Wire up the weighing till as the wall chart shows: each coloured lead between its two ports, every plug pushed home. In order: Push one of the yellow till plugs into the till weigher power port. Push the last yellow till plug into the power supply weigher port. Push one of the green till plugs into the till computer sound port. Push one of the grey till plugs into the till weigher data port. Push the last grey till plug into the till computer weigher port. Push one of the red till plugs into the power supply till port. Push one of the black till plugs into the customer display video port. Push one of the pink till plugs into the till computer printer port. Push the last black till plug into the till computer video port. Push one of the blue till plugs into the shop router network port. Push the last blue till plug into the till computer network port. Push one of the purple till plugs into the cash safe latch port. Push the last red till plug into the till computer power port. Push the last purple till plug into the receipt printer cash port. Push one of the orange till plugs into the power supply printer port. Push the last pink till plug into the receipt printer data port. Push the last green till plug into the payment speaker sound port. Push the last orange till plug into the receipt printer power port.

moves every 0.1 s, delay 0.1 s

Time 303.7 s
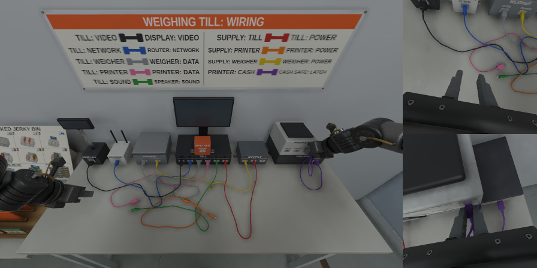C542 R632641370500587550600500499014e646551282 L396635316507591541598500483030e344549253 E500542

R499500499
hold
hold
R500496499
R501490498
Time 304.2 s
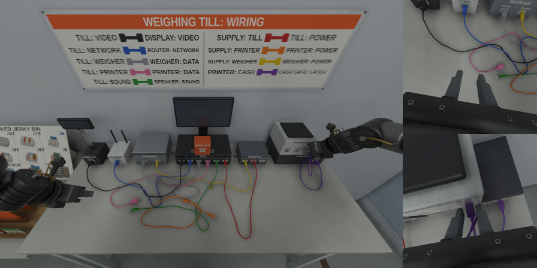C542 R632641370500587550600500499025e646551282 L396634316507591541598500483030e345549253 E500542

R501482490
R500475478
R498473464500499500497
R497476453
R489482447
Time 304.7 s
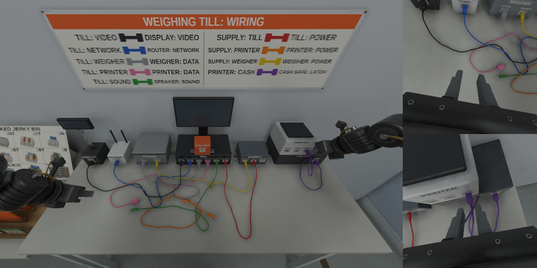C542 R632632362500586550600500500022e651547273 L396635316507591541598500483030e345549253 E500542

R477487447
R463492454499498500500
R451496462499493500500e502498492
R443499471499487500500e498496504
R439501476499482500500e495496513
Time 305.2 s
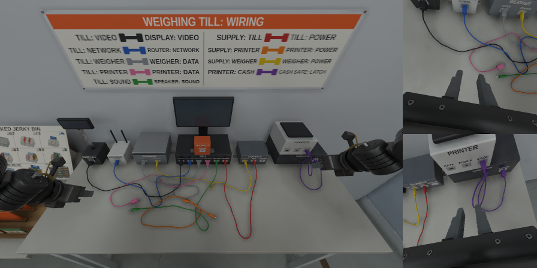C542 R616625338497586550600500506022e657547259 L396634316507591541598500483030e345549253 E500542

R437503481499480500500e491496523
R437504485500479501500e488495529
R437504489500479501500
R436504491500478501500
R437506492499479500500
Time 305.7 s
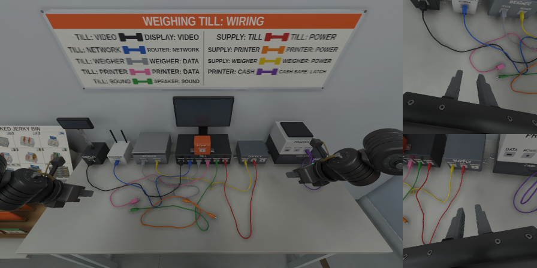C542 R588626331482586547593500535022e652544270 L396634316507591541598500483030e344549253 E500542

R437506493499479500500e471498545
R437506494500479500500e466500547
R437506494500479501500e463500545
R438507494500479501500
R438507495500479500500
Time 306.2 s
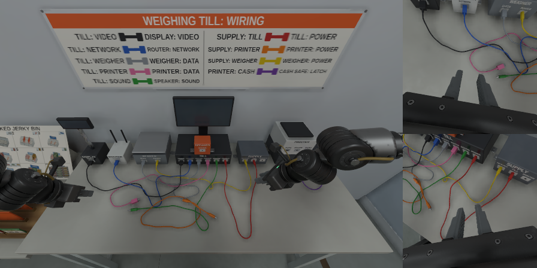C542 R554629327466587536573500569022e637544293 L396634316507591541598500483030e345549253 E500542

R438508494500479500500
R439509494500479500500
R439510494500479501500e452510532
R440510494500480501500e450508529
R440511494500481501500
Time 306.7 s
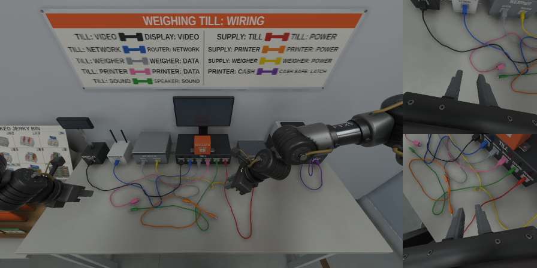C542 R524634325455587522544500590022e615548311 L396634316507591541598500483030e345549253 E500542

R440513494500484500500
R443518495500489500500
R446524496
R457532497
R473538498e471531503
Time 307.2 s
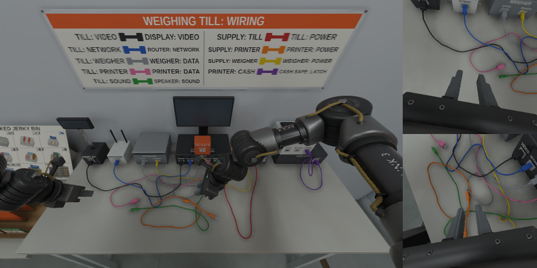C542 R498642322452587512525500597022e588556322 L396634316507591541598500483030e345549253 E500542

R489537499
R498531500
R501520500
hold
R501502501
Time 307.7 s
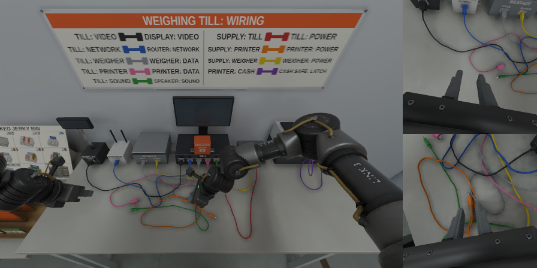C542 R491657322452587512525500597022e579568322 L396634316507591541598500483030e344549253 E500542

hold
hold
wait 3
R501500499
hold
hold
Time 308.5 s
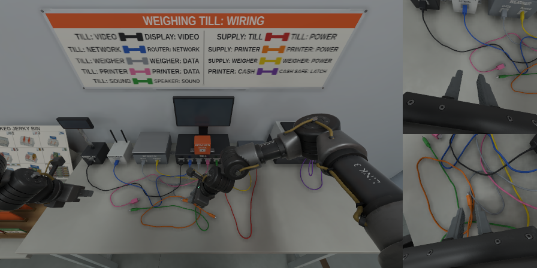C542 R491658322452587513526500597022e580569322 L396634316507591541598500483030e345549253 E500542

hold
R495502501502500500496
R490505502504500499500
R486510503505500499500
R485513503506501499500
R489515503505501499500
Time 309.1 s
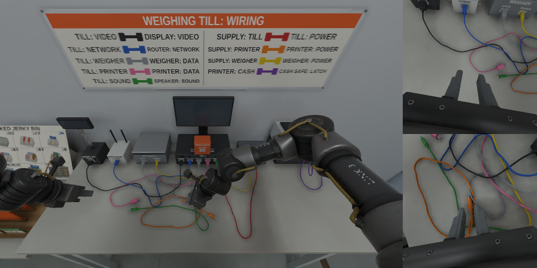C542 R488660323453587516525496597018e576571322 L396634316507591541598500483030e345549253 E500542

R494515501504501499500
R499512502503500499500
R500509499502500500496
R500504497
R499502494500500500500
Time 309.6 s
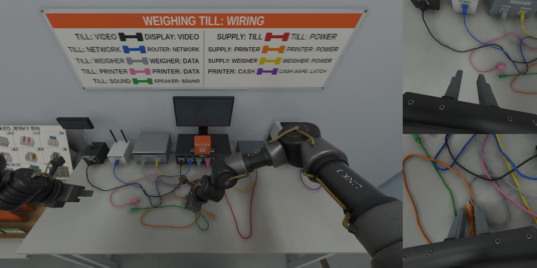C542 R485666323454586522526489596018e572576321 L396634316507591541598500483030e345549253 E500542

R498500491499500500500
R497501489497500500500
R498501492494500502500
R499502496491500503500
R501502499492500502500
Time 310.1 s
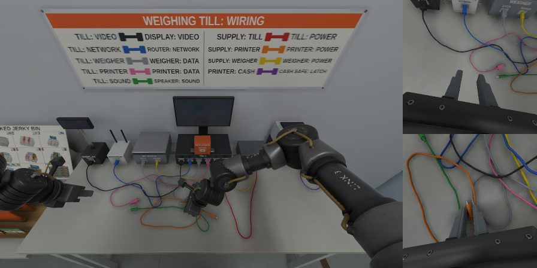C542 R484667320453586519526493596014e571577321 L396634316507591541598500483030e345549253 E500542

hold
hold
R500503499500500500486
hold
hold
